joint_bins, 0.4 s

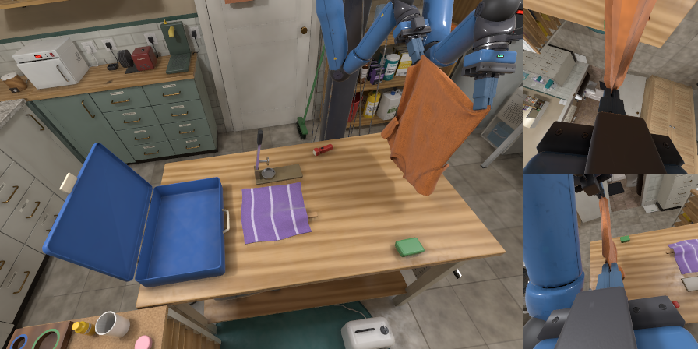R joints -56 10 145 -48 -108 21, 416 5 444, 84 -1 -55, -1 -100 1, 3. L joints -20 42 97 -3 -98 -162, 700 6 448, 64 -17 -75, 7 98 -17, 3. Torso joints 839. Base. Camera 1151 -585 837, -66 3 -75, 14 99 -8

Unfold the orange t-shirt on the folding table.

128 128 128 128 128 128 3 128 128 128 128 128 128 3 128 128 143 128
